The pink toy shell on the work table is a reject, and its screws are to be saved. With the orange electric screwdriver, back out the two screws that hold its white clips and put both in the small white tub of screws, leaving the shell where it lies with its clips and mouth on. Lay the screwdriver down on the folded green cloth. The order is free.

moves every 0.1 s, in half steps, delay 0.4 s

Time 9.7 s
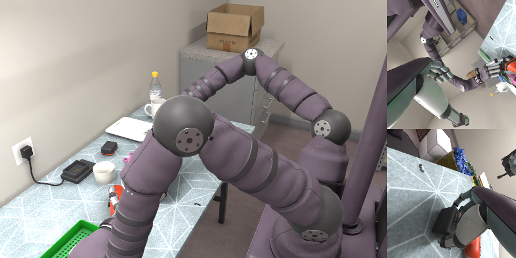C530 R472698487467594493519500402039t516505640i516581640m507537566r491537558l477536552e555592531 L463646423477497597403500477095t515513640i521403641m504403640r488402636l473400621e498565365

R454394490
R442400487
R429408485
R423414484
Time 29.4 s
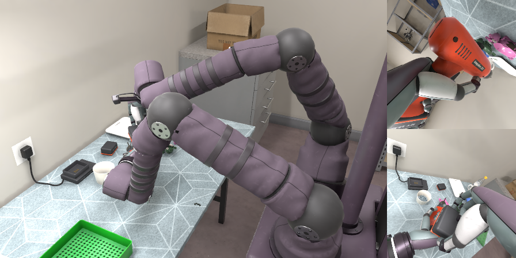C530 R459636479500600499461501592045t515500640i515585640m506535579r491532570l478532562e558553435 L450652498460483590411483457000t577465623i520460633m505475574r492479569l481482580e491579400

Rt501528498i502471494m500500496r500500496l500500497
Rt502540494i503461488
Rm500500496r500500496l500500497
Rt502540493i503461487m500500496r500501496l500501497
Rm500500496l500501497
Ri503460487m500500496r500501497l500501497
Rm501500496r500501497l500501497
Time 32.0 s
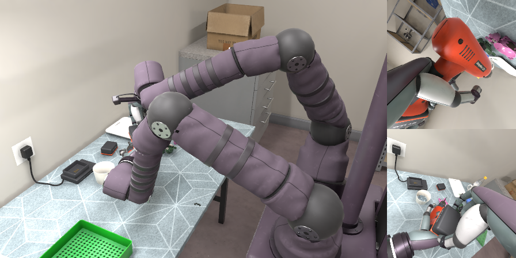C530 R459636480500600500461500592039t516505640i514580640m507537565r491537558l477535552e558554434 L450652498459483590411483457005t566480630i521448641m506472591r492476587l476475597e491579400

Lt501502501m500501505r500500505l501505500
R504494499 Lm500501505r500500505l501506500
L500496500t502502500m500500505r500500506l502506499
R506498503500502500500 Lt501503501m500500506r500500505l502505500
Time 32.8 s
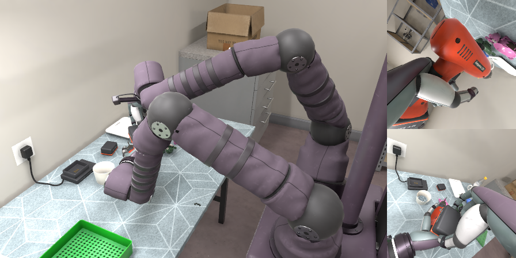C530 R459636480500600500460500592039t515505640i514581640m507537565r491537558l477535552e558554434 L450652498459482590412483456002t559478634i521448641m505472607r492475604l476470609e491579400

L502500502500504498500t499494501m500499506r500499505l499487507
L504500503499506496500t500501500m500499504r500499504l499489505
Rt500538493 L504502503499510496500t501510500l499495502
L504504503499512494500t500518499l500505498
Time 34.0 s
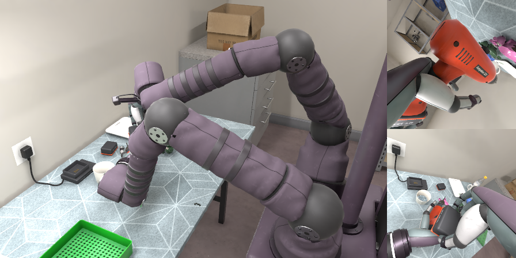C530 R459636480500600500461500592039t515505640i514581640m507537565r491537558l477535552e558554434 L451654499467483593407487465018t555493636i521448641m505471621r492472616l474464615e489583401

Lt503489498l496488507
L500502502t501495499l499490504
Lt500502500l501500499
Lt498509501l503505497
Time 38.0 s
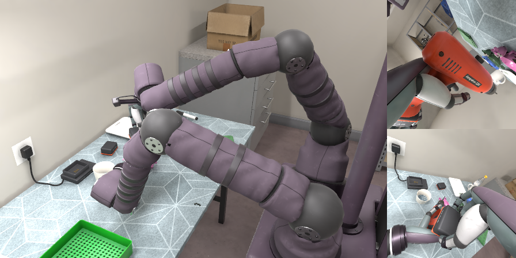C530 R459637480500600499461501592039t513505640i514581641m507537565r491537558l477535552e557554434 L452659499476486596404491475000t538474641i521448641m505471621r492472616l474461617e487589403

Lt487483486i500509494m500505488r501506487
Lt485489490i499510495m500502491r500503490
Lt483493495m500499494r500500493
hold
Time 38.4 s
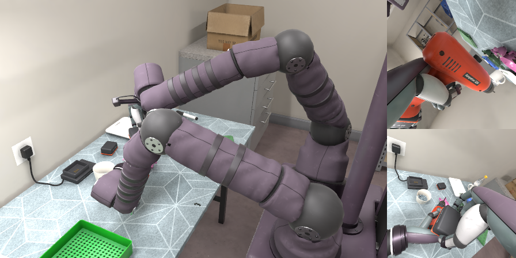C530 R459637479500600499461501592039t514505640i514581641m507537565r491537558l477535552e557554434 L453660499476486596404491475000t530450635i520452638m505481606r493483601l476472610e487589403

hold
Lt482498502m500497497r500497496l499498499
Lt480493499m500498495r500498495l501503495
Lt479490498m500498495r500499494l501503496
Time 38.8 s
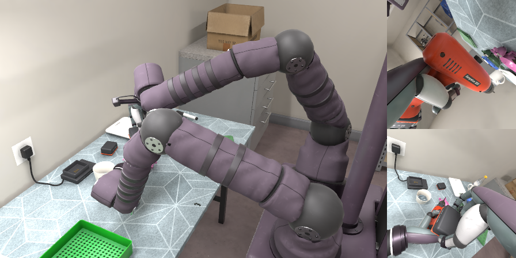C530 R459637480500600500461500592039t515505640i514581641m507537565r491537558l477535552e557554434 L452660499476486596404491474000t528452632i520453636m505486592r493488587l476472610e487589403

Lt478491497m500499494r500499494l501503497
Lt478493498m500498494r500498495
Lt477496499m500498495r499497496
Lt476498499m500498495r499497496
hold
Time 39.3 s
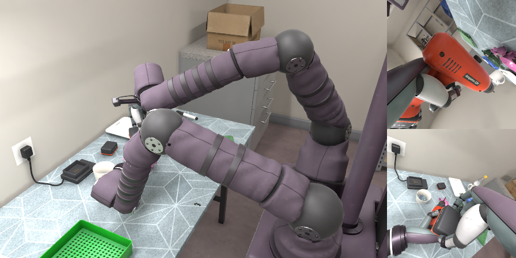C530 R459637480500600500461501592039t515505640i514581641m507537565r491537558l477535552e557554434 L452660499476486596404491475000t528453635i519454636m505483587r493486580l476474607e487589403

hold
Lt479498495m500498495r500497496l501503495
Lt477499493r500497496l502504493
Lt477500493m500497495r500497496
Lm500497496r500497496
Lt478494497m501497496r500497496
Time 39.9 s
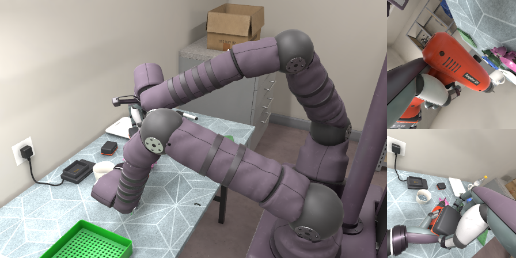C530 R459637479500600500461501592039t515505640i514581641m507537565r491537558l477535552e557554434 L452660499476486596404491475000t527453636i519453637m505480581r492482572l476474606e487589403

Lt480493500m501496496r500497496
Lt482493501r500497496
hold
Lt482495500m499496497r499496497
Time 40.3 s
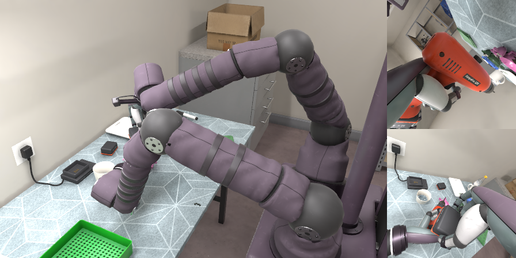C530 R459637479500600500461501592039t515505640i514581641m507537565r491537558l477535552e557554434 L452660499476486596404491474000t527457632i519457635m505477575r492478568l478477600e487589403

Lt479494498
Lt478493497m499497496
Lt478493497m499497496r499496497
hold
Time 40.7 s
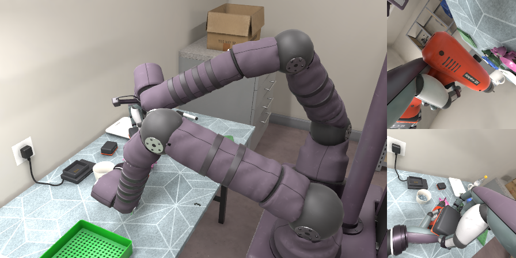C530 R459637479500600499461501592039t515505640i514581641m507537565r491537558l477535552e557554434 L452660499476486596404491475000t527454635i519455636m506475573r492477567l478477600e487589403

Lt478494497m500497496
Lt477496498r499497496l499499497
Lt477497498m501497496r500497496l502504492
Lt476499498m501497496
Lt476500498
Lr500496496
Lt476500499m501496497
Lt476499499m500496497r500496497
hold
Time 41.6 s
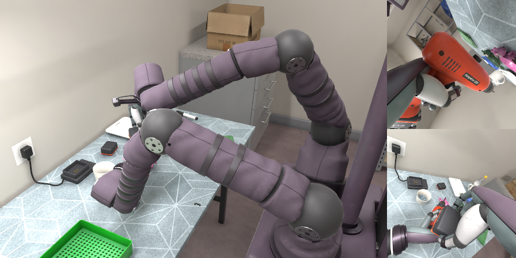C530 R459637479500600500461501592039t515505640i514581641m507537565r491537558l477535552e557554434 L452660499476486596404491475000t527454635i519454636m506475573r492477566l479478595e487589403

hold
hold
R502498500
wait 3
R504494501
hold
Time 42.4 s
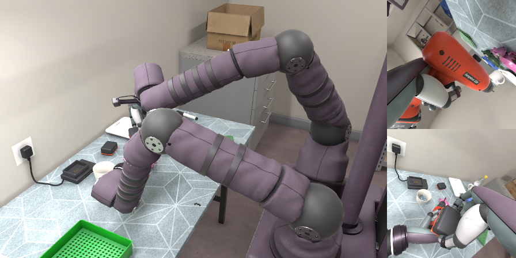C530 R459637479500600499461501592039t515505640i514581641m507537565r491537558l477535552e557554434 L452660499476486596404490474000t527455635i519455636m506475573r493477566l479479594e487589403

R502498500
hold
hold
R504496501
hold
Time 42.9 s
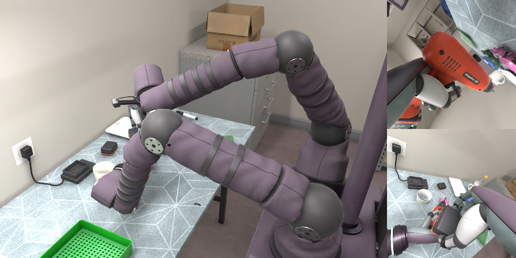C530 R459638479500600500461500592039t515505640i514581641m507537565r491537558l477535552e557554434 L452660499476486596404491474000t527455635i519455636m506475573r493477566l479479594e487590403

hold
Rt499520498i502478496
Rt499500500i500500501
Rt500498500i500502500
Rt500496500i500504500
Rt500490500i500509499m500499503r500498503l500499502
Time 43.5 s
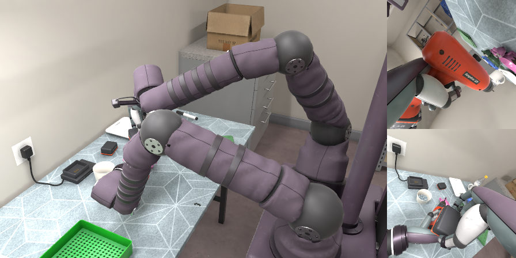C530 R459638479500600500461500592040t515504640i514581641m507537565r491537558l477535552e557555434 L452660499476486596404491474000t527455635i519455636m506475573r493477566l479479594e486590403

Rt500486499i500512499m500498508r500497507l500498505
Rt500490499i500508499m500498511r500496508l501497507 Lt481496498m499497496r498497497l501502498
Rt500497500i500502500m500499509r500499507l501498507 Lm498497496r497497497l501502496
Rm500500506r500499505l500499505 Lt480495498
Ri501499500 L502494502t478494497
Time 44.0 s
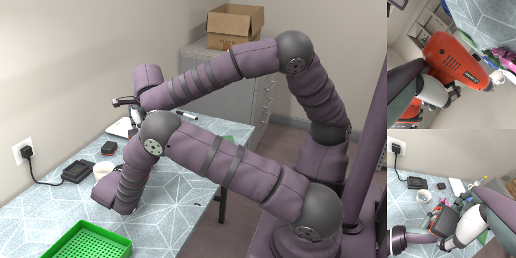C530 R459638479500600500461500592051t515496640i514589641m507536567r491535560l477534554e557554434 L452660499476485596404491475000t527455635i519455636m506475573r493477566l479479594e486591403

Rm500500502r500499502 Lt476493497m499496497r499496498
Lt477493496r500496498
hold
hold
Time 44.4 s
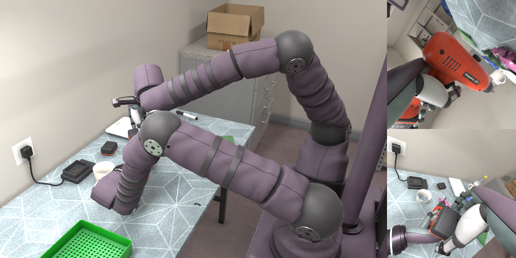C530 R459638479500600500461500592059t515490640i514593641m507535578r491533568l478532562e557554434 L452660499476485596404491475000t527454635i519455636m505475572r491477566l480480591e486591403

Lt505500499m501496496r500496497l501503492
Lt502500499m502496496l502503492
Lt502500499r500496496
Lt504499499
Lt507499500
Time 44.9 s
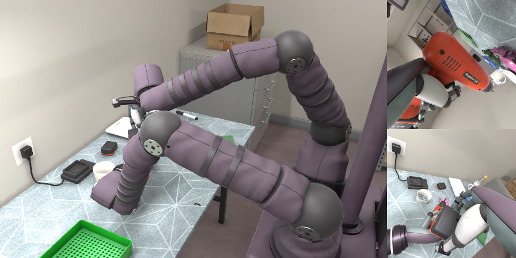C530 R459638479500600500461500592059t515490640i515593640m507535580r491532570l478532562e557555434 L452660499476485596404491475000t527454635i519454636m505475573r492477566l480480591e486591403

Lt508499500m498496497r498496497
Lt507500499m497496497r497496498
Lt507500499m496496497
hold
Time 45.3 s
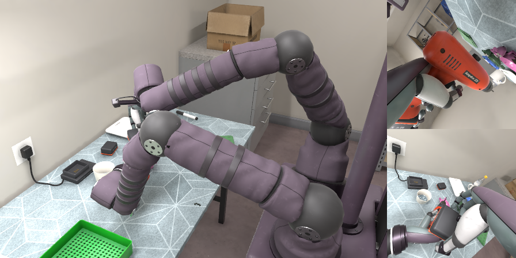C530 R459638479500600500461500592059t515490640i515593640m507535580r491532570l478532562e557555434 L452660499476485596404491475000t532455634i520458634m507475572r493477566l481481585e486591403

hold
hold
Lt502499499m503496497r501496497
Lt502500498m504496497r502496497
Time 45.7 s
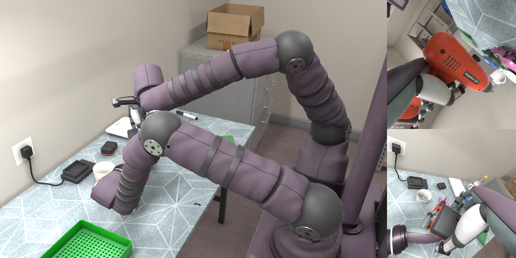C530 R459638479500600500461500592059t515490640i515593640m507535580r491532570l478532562e557555434 L452660499476485596404491475000t542455633i520461633m505475573r491477566l481481585e486591403

Lt502505499m504496497
Lt502508500l499498497
Lt503509500m499496497r498496498l501502492
Lm496496497r496496498
Lt502501499m496497496r495496498
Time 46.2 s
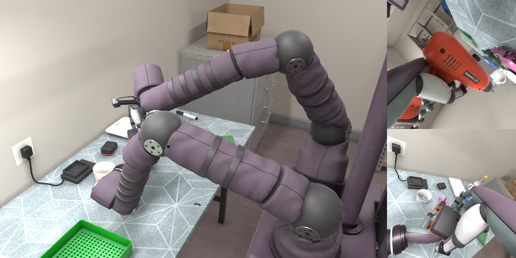C530 R459638479500600500461500592059t515490640i515593640m507535580r491532570l478532562e557555434 L452660499476485596404491475000t545454632i520461633m507475573r493477566l481481585e486591403

Lt502494497m496496496l501501496
Lt502492497m497496496r497496498
Lt502494498m498496497
hold
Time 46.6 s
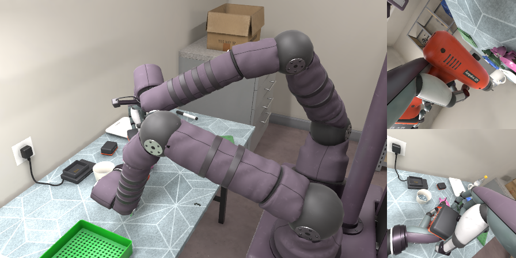C530 R459638479500600500461500592059t515490640i515593640m507535580r491532570l478532562e557555434 L452660499476485596404491475000t547463632i520461633m507475573r493477567l481481580e486591403

hold
hold
Lt513496495m503496496r503496496l501501492
Lm504496496r504496495
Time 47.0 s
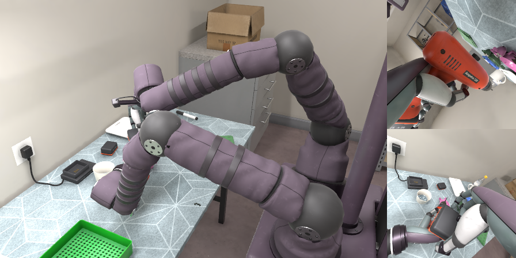C530 R459638479500600500461500592059t515490640i515593640m507535580r491532570l478532562e557555434 L452660499476485596404491475000t546460631i520461633m504475573r490477567l481481579e486591403

Lm504496496r504496495
Lt511496495r502496496
Lt512496494m499496496r499497496
Lt512495494m496497497r496497497
Lr495497497l501501497
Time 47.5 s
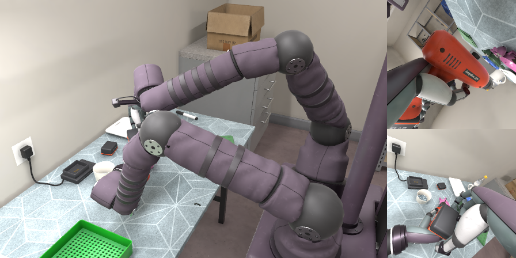C530 R459638479500600500461500592059t515490640i515593640m507535580r491532570l478532562e557555434 L452660499476485596404491475000t550459630i520461633m507475573r493478567l481480575e486591403

Lt512494493m496496497r495497498
hold
hold
R508488503
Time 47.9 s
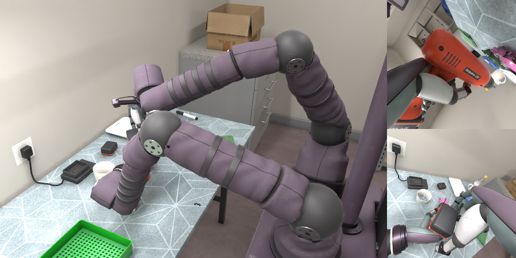C530 R459638479500600500461500592059t515490640i515593640m507535580r491532570l478532562e557555434 L452660499476485596404491475000t553459630i520461633m507475573r494478567l481481575e486591403

R515480508
R524470511
R532464516
R546460524
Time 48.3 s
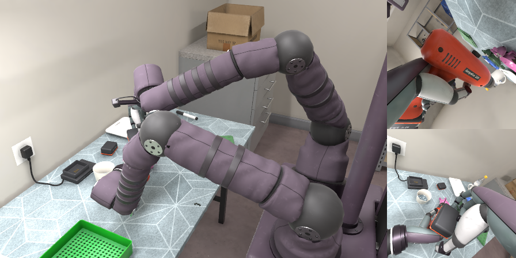C530 R459638479500600500461500592059t515490640i515593640m507535580r491532570l478532562e557555434 L452660499476485596404491475000t553459630i520461633m505475573r491478568l481480576e486591403

R558460539500498500500
R563470562500492500500
R561484585500484500500
R553506612500474500500
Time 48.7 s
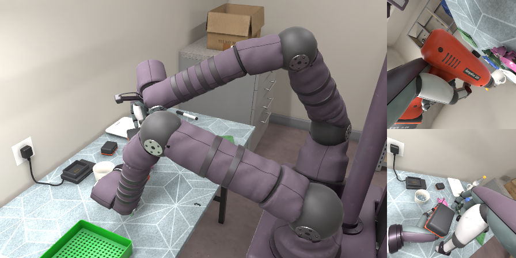C530 R461635480500600500461500592059t515490640i515593640m507535580r491532570l478532562e560552435 L452660499476485596404491475000t553459630i520461633m505475573r491478568l481480576e486591403

R542528634500464500500
R530546649500456500500
R520560657500448500500
R517566661500446500500
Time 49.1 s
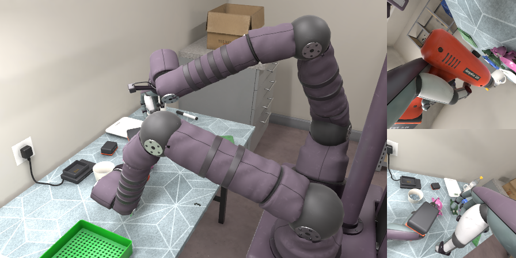C530 R469630488500600500458500591059t515490640i515593640m507535580r491532570l478532562e567546438 L452660499476484596404491475000t553459630i520461633m505475573r491478568l481480576e486591403

R513568660500444502500
R512564654500448502500
R511558644501450504500e491522665
R510552636501454504500e497532660
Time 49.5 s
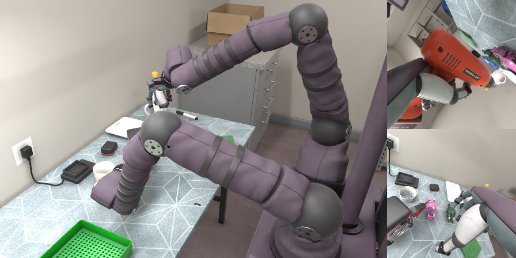C530 R474635509501600500440501580059t515490640i515593640m507535580r491532570l478532562e568542452 L452660499476485596404491475000t553459630i520461633m505475573r491478568l481480576e486591403

R509548628501456504500e502540655
R507542612501462504500e508544642
R506532590500470502500e511540618
R504520560500480502500e513532583
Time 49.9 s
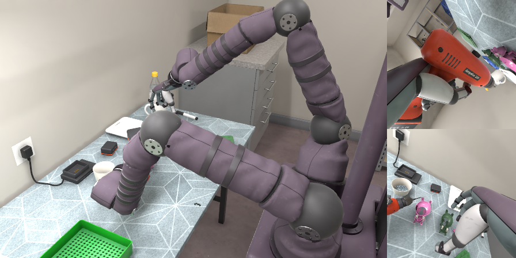C530 R476646532502600500420502561059t515490640i515593640m507535580r491532570l478532562e565543476 L452660499476485596404491475000t553459630i520461633m505475573r491478568l481480576e486591403

R504508534e508520549
Re503510524
R503498504500498502500
hold
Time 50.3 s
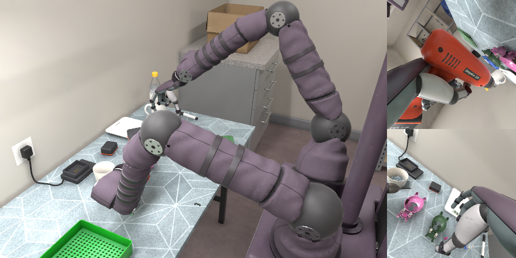C530 R477653550501600500409501542059t515490640i515593640m507535580r491532570l478532562e566549497 L452660499476485596404491475000t553459630i520461633m505475573r491478568l481480576e486591403

hold
hold
Ri500501501m500500501
Rt500496500i502505501m499502514
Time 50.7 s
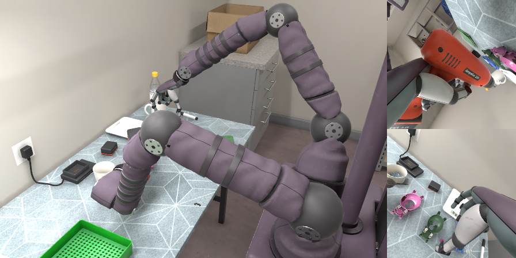C530 R477655554501600500408500538059t515490640i515593640m507535580r491532570l478532562e568551503 L452660499476485596404491475000t553459630i520461633m505475573r491478568l481480576e486591403

Rt500491499i505510501m498513537
Rt501488498i507513500m499545555
Rt501489497i506511499m500568544
Rm502551520
Rt500497499m501532502
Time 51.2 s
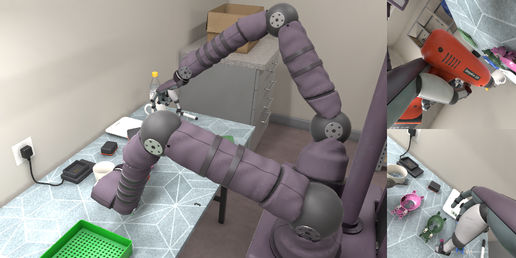C530 R477655554500600500407500538063t515488640i516596641m506535589r491532570l478532562e568551503 L452660499476485596404491475000t553459630i520461633m505475573r491478568l481480576e486591403

Rm501513500
hold
hold
hold
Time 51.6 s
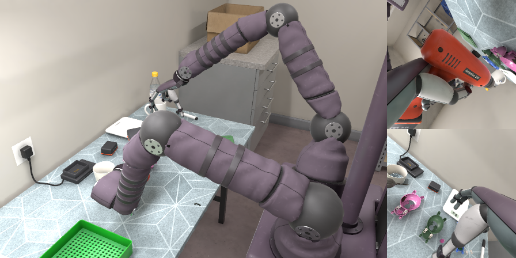C530 R477655554500600500407500538114t516476637i523609640m506599640r491532570l478532562e568551503 L452660499476485596404491475000t553459630i520461633m505475573r491478568l481480576e486591403

hold
hold
hold
hold
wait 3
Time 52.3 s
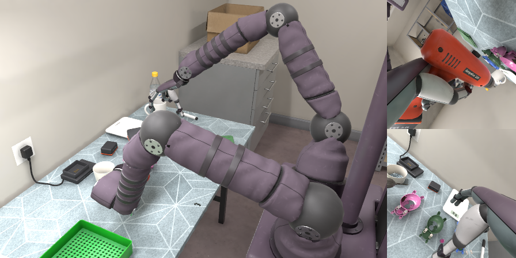C530 R477655554500600500407500538114t515475637i523609640m507610641r491532570l478532562e568551503 L452660499476485596404491475000t553459630i520461633m505475573r491478568l481480576e486591403

hold
R499504496498496502500t500513502i500491500m500492499 L502492498496498497500
R495510495496490503500t500518502i500487500m500488499 L504490497489494491500
R489522491493480507500t500516502i500488500m500488500 L503484496482488484500
R482532488491470509500t500510500i500488500m500487500 L505480495473482477500
R478546483487458512500t500506500i500488500m500488500 L503474494466476470500
R471552482486452516500t500506500i500488500m500488500 L505470493459470465500
R469556480484446518500t500510500i500488500m500488500 L505468493457466461500
R467556482484446520500t500512500i500488500m500488500 L505468491456464459500
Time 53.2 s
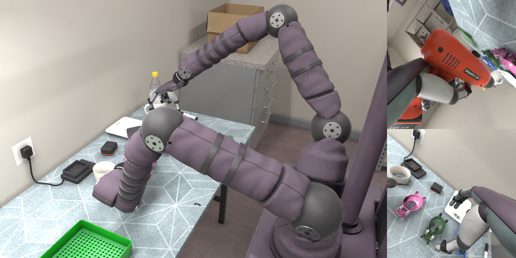C530 R476657554499600498405499532089t515493640i523596640m507597640r491532570l478532562e569552506 L452660499473490596404494472000t553459630i520461633m505475573r491478568l481480576e487588402

R465556482482444520500t500511500i500488500m500488500 L503468492458460457500
R463556483482444520500t500507500i500488500m500488500 L503468494462458457500
R463558483482444520500t500505500i500488500m500488500 L503468494464456456500
R463558483482444520500t500504500i500490500m500489500 L503470496468454458500
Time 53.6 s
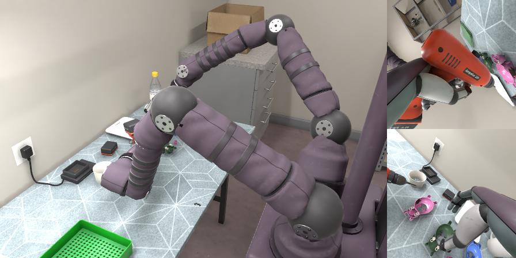C530 R471666550494599491400495508063t515503640i523580640m507581640r491532570l478532562e572562522 L452657498459514590409504458000t553459630i520461633m505475573r491478568l481480576e493576401

R465560480482444520500t500506500i500495500m500495500 L503472494470452457500
R465560480482444520500t500507500i500497500m500497500 L501474494474450457500
R467558482484448518500t500499500i500499500 L499474494478448458500
R472552484486456516500t500508498i499494498m500494498r500501499l500500499 L499476494480446458500
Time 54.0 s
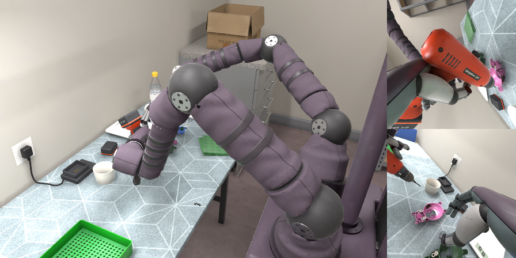C530 R465674547489597480403485480037t515513640i523565641m507565640r491532570l478532562e574582538 L451655497447541574423512438000t553459630i520461633m505475573r491478568l481480576e502563399

R478542487489466511500t500505500i501500500m500499500r500500501l500500501 L501478496485444460500
R486530488491474509500t500505500i500501500r500500501 L501478496487444459500
R493518491t500504500i500499500m500499500r500500501l500500501 L501480496491442461500
Rt499500500i500501500m500501500 L499482494493442463500
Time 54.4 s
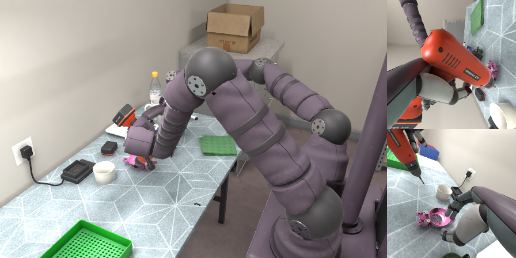C530 R459683544487594468415473455028t515517640i523560641m507561640r491532570l478532562e568605543 L450653495441561553445518419000t553459630i520461633m505475573r491478568l481480576e510555398

L497482494495440464500
Rt500499501m500502501 L497484494497440464500
L497480494502438466500
L497482494504438467500
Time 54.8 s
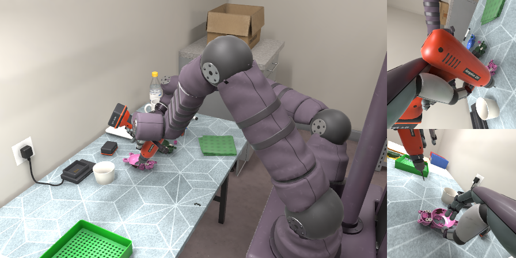C530 R457688542488592462423467445019t515524639i523559640m507558640r491532570l478532563e560618540 L450651494443576532475521405000t553459630i520461633m505475573r491478568l481480576e518550401

L495482495506436471500
L493484495509436473500
L491484493511436474500
L491484493513438476500
